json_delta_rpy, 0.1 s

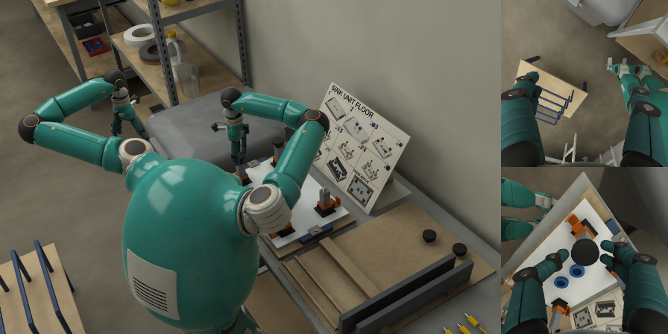R 366 96 1014, 0 1 -100, 92 39 1, 46, tips 0 -32 146, 12 31 147, -12 31 147. L 221 454 1075, 0 0 -100, 0 -100 0, 126, tips 0 75 145, 12 -74 147, -12 -74 147. Base. Camera -770 -807 2158, 61 46 -64, 54 -84 -9

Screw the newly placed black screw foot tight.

{"right": {"position": {"x": 0.0, "y": -0.4, "z": 0.1}, "rotation": {"roll": 0.1, "pitch": 0.0, "yaw": 12.6}}}
